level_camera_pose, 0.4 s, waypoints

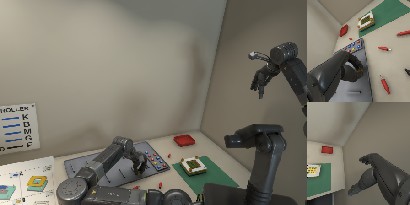R 498 305 945, 0 100 0, 14 0 99, 96, tips 15 -12 123, 21 106 124, 4 106 125, -13 107 122, -28 104 102. L 3 760 887, 0 100 0, -67 -1 -74, 7, tips 14 -36 125, 24 -57 126, 6 -57 125, -10 -41 57, -22 -41 52. Base. Camera 1599, 4 39 92, 99 -10 0
R625576486500600500514500599096t500500500i500500500m500500500r500500500l500500500 L501690472500600500433499426007t500500500i500500500m500500500r500500500l500500500 B500500500

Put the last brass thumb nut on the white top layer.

L517682475500600500459499409000t502487496i499507498m500504498r499498498l500499499 B499500500
